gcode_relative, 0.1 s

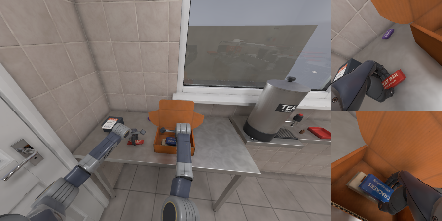R 627 -18 46, 0 0 -100, 100 0 0, 50, tips 15 14 125, 21 79 126, 4 78 126, -12 78 122, -28 75 109. L 618 273 16, 0 -1 -100, -99 -12 1, 30, tips 16 -22 124, 21 -67 126, 4 -67 125, -13 -66 122, -27 -64 110. Base. Camera 122 11 626, 82 8 -56, 10 -100 0

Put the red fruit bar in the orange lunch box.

T1 G91 G1 X0.0 Y0.0 Z0.0 A0.0 B0.0 C0.0 S51.6
T1 M100 (thumb) 0.0 -4.3 0.1
T1 M100 (index) 0.1 2.3 0.2
T1 M100 (middle) -0.1 2.1 0.1
T1 M100 (ring) -0.1 1.6 -0.2
T1 M100 (little) -0.1 1.5 0.0
T2 G91 G1 X0.0 Y0.0 Z0.0 A0.0 B0.0 C0.0 S14.8
